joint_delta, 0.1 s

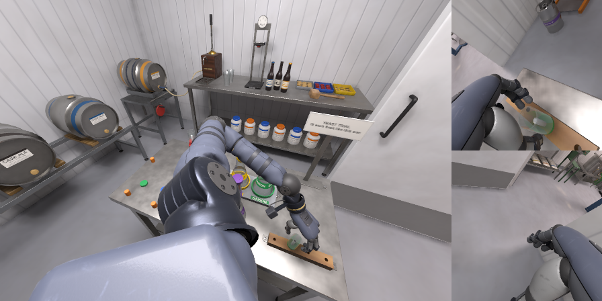R joints 91 64 -78 125 -115 82 -119, 499 -239 341, 0 0 -100, 100 0 0, 96, tips 15 -12 123, 21 106 124, 4 106 125, -13 107 122, -28 104 102. L joints 44 73 -76 125 74 -38 -19, 370 207 103, 0 0 -100, -40 91 0, 48, tips 15 -16 124, 24 -79 125, 6 -78 125, -10 -40 66, -21 -39 59. Torso joints 754. Head 75 41. Camera 73 82 694, 20 73 -66, 96 -27 0

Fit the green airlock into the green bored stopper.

L487490493486485514498479t500489500i500512500m500511500r499500500l500500500 E499500
